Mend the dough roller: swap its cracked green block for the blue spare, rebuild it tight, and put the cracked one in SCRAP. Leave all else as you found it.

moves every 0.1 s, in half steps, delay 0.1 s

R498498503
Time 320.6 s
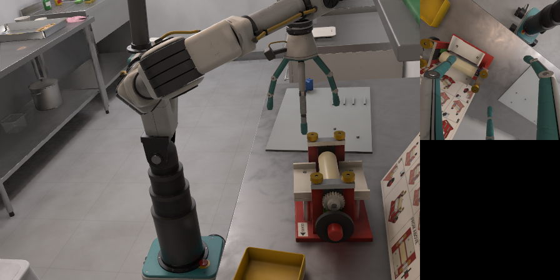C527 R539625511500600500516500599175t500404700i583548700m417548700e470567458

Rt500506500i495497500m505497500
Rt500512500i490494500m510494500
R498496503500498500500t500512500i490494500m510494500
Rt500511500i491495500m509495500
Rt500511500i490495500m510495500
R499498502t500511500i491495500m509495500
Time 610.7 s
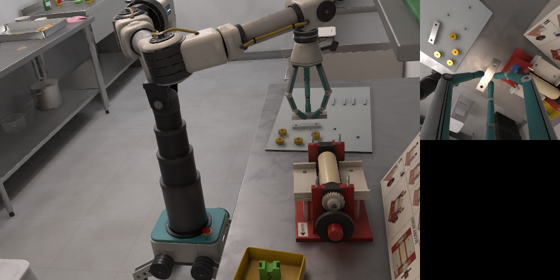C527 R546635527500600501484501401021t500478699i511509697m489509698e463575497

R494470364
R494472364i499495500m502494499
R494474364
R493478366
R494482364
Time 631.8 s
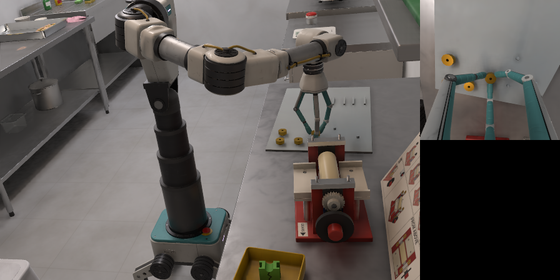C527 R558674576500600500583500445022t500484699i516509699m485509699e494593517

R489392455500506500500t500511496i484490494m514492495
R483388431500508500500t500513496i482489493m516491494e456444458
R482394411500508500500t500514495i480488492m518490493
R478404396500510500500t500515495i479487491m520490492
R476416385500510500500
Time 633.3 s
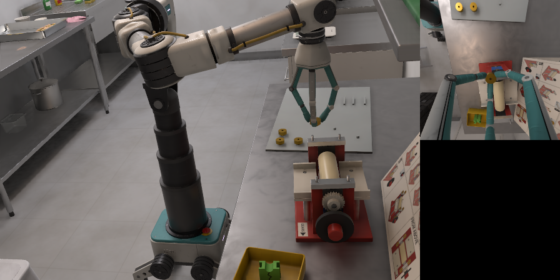C527 R546631508500600501571501430021t500485698i516509699m485509699e460575496

R471480363498510499500t500511497i482489493m516492494
R471486363498510499500t500508498i485491495m513493496e478490493
R472492361498510499500i484490494e486492496
R472502366497512501500t500509497i484491494m513494495e497494498
R473514374497512501500e506498499
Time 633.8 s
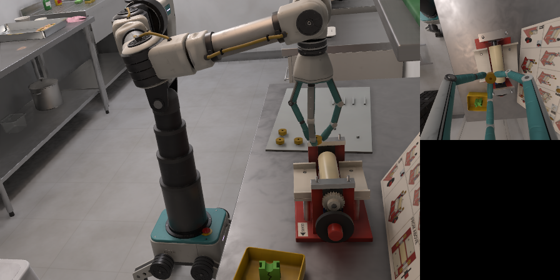C527 R540628479500600501566500425022t500484699i516509699m485509699e454573494

R478524396497510501500
R483532428498508499500
R489528462498506499500t500510497i483490494m514493495
Rt500509497i484491494m513493495
hold
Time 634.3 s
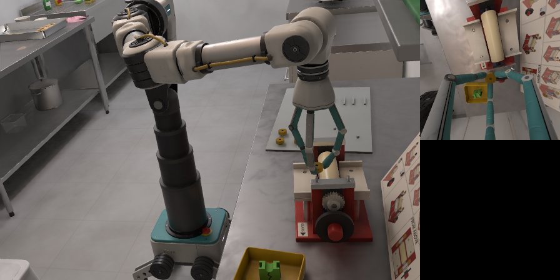C527 R536634460500600501560500420021t500484699i516509699m485509699e454574494

hold
hold
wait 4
R498500506
R499506504
R498512503
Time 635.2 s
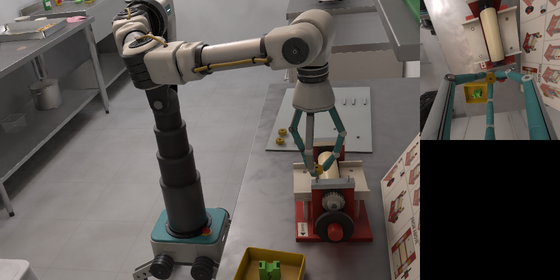C527 R536635460500600500560500420022t500484699i516509699m485509699e454574494

R498512503
hold
R497502505
hold
R498498503
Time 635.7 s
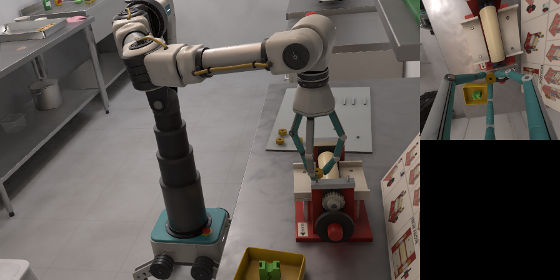C527 R536637460500600500560500420022t500484699i516509699m485509699e453575494

hold
hold
R498500503
R498504503
R498506503
R498508503500508500500
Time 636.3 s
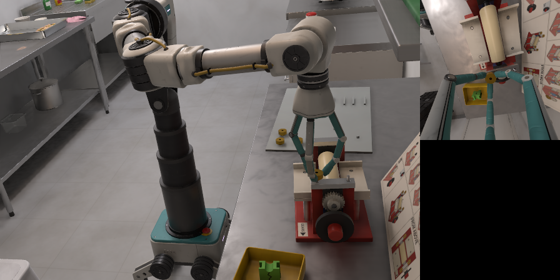C527 R536638460500600500560500420022t500484699i516509699m485509699e453576494

R499504504500546500500t501509498i483490494m513494496
R499500504500590500500
R501500506500624500500t501511497i481490493m515493495
R501500506500640500500t501513496i480489492m518491493
R502500504500644500500t501514495i478488491m520490492
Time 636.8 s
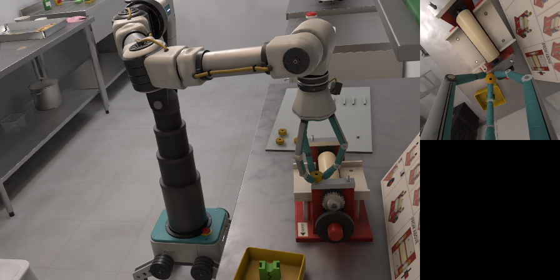C527 R536639460500600500504500400021t500484699i516509699m485509699e454576494

R501500503500646500500t501514495
R501500503499646502500t501514495
R501500503499646502500t501513496
R502500501500646500500
R500500500498646499500e504500501
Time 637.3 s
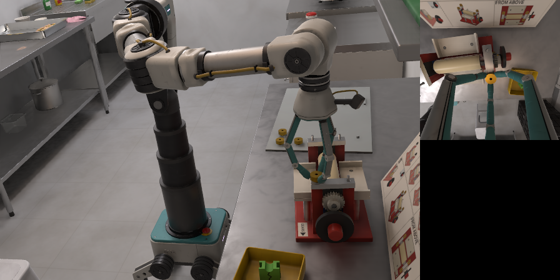C527 R537639461500600500422500438021t500485698i516509699m486510698e454577494

R499500502498646499500
R499500502499644502500
R497500501500644500500
R497500501500646500500t501513496i477489491m518489493
R497500501500646500500
